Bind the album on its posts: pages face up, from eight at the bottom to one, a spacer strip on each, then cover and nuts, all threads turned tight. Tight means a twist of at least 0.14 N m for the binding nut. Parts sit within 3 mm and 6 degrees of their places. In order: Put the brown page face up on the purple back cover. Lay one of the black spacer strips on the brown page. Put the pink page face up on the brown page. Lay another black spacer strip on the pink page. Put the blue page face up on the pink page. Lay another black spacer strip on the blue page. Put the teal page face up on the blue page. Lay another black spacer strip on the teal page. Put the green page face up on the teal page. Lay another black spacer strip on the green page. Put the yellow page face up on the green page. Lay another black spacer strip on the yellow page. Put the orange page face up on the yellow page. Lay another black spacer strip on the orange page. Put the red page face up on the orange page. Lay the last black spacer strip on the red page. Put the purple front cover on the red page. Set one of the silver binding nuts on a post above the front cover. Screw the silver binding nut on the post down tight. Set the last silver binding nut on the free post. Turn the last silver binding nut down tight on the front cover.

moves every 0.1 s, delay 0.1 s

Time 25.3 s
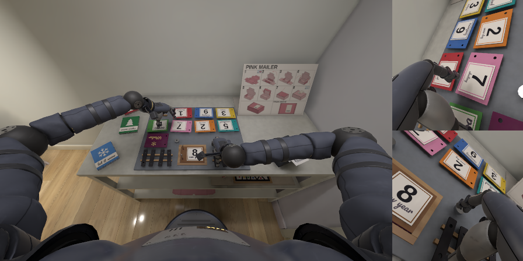C552 R526645322500600502494498600096t515492624i523602625m506603625r490540567l479539559e608581297 L463636367501600501430502429094t515508624i523401626m506398625r490460566l479461560e391575293 E500552

R500500498499500500500
hold
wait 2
R500501500
R500504500
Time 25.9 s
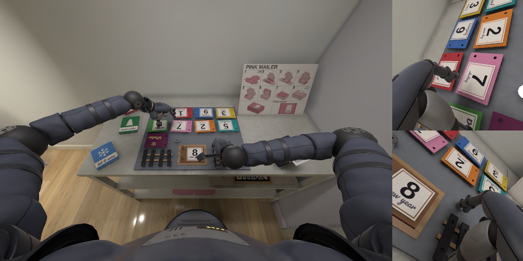C552 R527645321500600501494499600096t515492624i523602625m506603625r490540567l479539559e608581297 L463635367501600501430501429094t515508624i523401626m506398625r490460566l479461560e391575293 E500552

R501510500
R501513500
R500512500
R499510499
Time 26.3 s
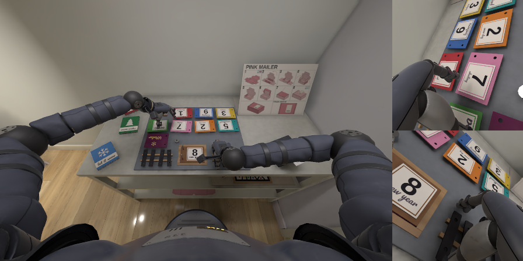C552 R527649321500600501494499600096t515492624i523602625m506603625r490540567l479539559e608583296 L463635367501600501429501429094t515508624i523401626m506398625r490460566l479461560e391575293 E500552

hold
hold
R500500500
Rt500505500i501495500m500495500
hold
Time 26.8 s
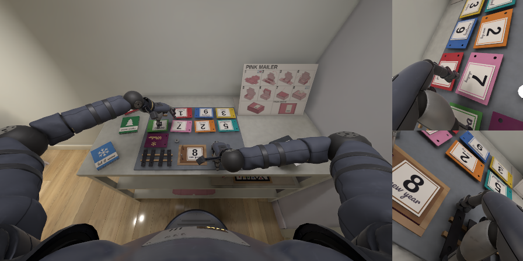C552 R527651321500600501494499600095t515492624i523602625m506603625r490540567l479539559e607584295 L463635367501600501429501429094t515508624i523401626m506398625r490460566l479461560e391575293 E500552

Rt500504500i500496500m500495500
Rt500501500i500501500m501500500
Rt500505501i500498500m500498500r500500498l500500499
Rt500507501r500500497l500500497
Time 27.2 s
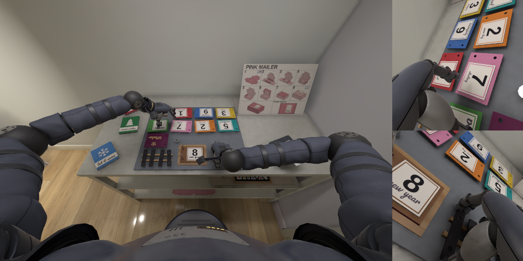C552 R527651321500600501494499600089t515495624i524599625m506599625r490540567l479539559e607585295 L463636367501600501429501429094t515508624i523401626m506398625r490460566l479461560e391575293 E500552

Ri500497500m500496500r500500497
Rt500507501i500497501m500496500r500500497
Rt500506501i499496501r500500497l501501498
Rr500500497l501501498
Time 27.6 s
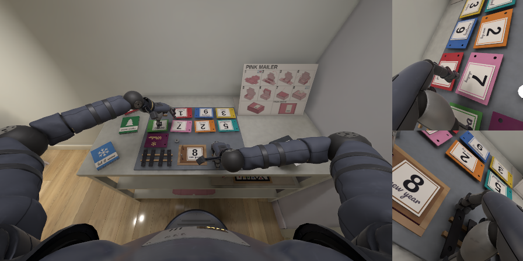C552 R527651321500600501494499600087t515497624i524598625m506598625r490540563l478539556e607585295 L463636367501600501430501429094t515508624i523401626m506398625r490460566l479461560e391575293 E500552

hold
R500497500
R500493500r500501499l500500499
R493484501
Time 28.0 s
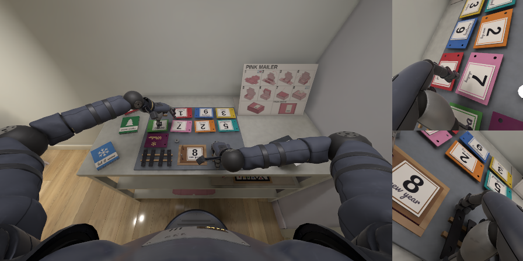C552 R527651321500600501494499600087t515496624i523598625m506598625r490540560l479540554e607584295 L463636367501600501430501429094t515508624i523401626m506398625r490460566l479461560e391575293 E500552

R483474503e485491515
R470468505500501500500e472491523
R458470506500502500500e459495527
R450478507500502500500e449499527
